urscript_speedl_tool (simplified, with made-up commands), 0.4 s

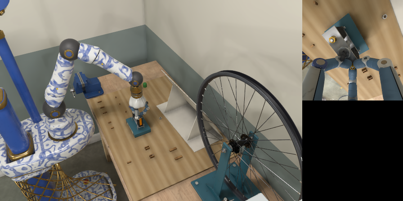R -110 1007 1021, -1 100 0, 79 1 -61, 6, tips 0 -11 132, 10 5 132, -10 6 132. Base. Camera 1140, -3 66 75, 100 4 0

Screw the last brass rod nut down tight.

speedl(in_tool([0.001, 0.000, 0.000, -0.01, -0.01, -1.46]), a=5)
rq_move(234)
set_thumb([0.000, -0.010, 0.003])
set_index([0.011, 0.006, 0.004])
set_middle([-0.012, 0.006, 0.002])
set_base([0.000, 0.000, 0.000])
